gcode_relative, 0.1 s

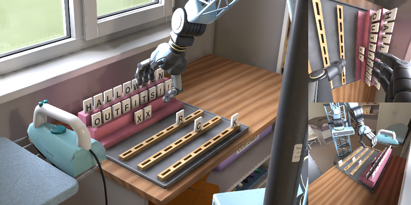R 745 244 194, 34 27 -90, 71 55 43, 79, tips 0 -52 176, 30 50 178, 0 51 178, -30 49 178. Camera -621 545 823, 88 -19 -44, -20 -98 2

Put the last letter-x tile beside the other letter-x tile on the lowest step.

M2
